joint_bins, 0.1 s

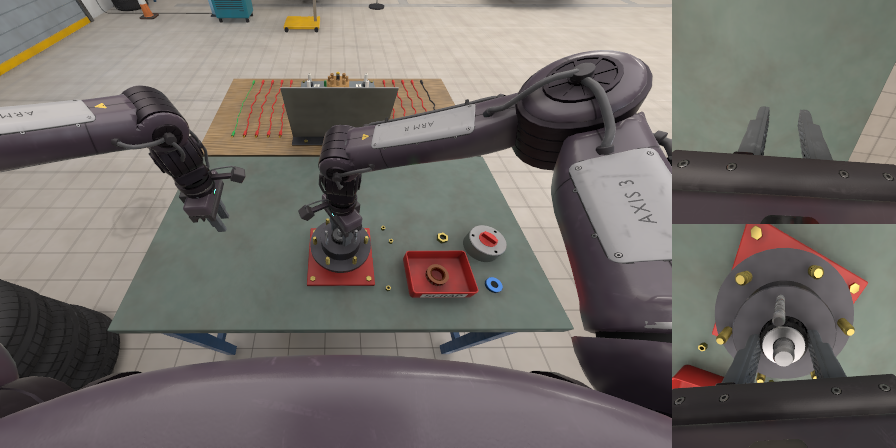R joints 103 8 -120 88 -62 13 -131, 478 -12 133, 0 0 -100, 85 52 0, 49. L joints 116 52 -126 103 -72 11 -127, 478 288 193, 0 0 -100, -100 -9 0, 30. Torso joints 785. Base. Head 0 55. Camera 128 3 685, 57 0 -82, 0 -100 0

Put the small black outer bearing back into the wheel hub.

128 128 128 128 128 128 128 143 128 128 128 128 128 128 128 70 128 128 128 128 128 128
